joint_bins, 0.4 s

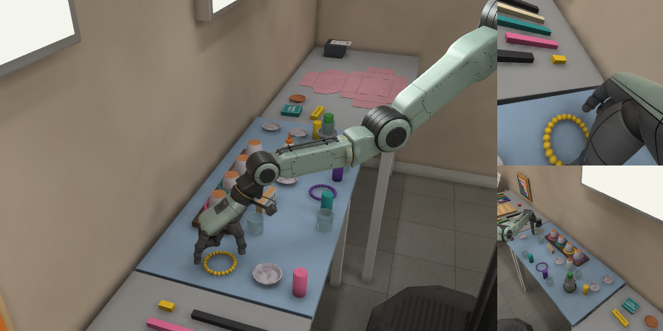R joints -43 46 42 1 -50 -1, 633 552 857, 1 1 -100, 72 70 1, 69, tips 19 -4 149, 19 116 150, 8 53 90, -13 48 80. Torso joints 681. Base. Camera 151 1353 1699, 38 -77 -52, -90 -44 -1

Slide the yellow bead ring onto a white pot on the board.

128 131 115 126 138 131 154 128 128 128 128 128 128 128 128 128 128 128 128 128 128 128 128
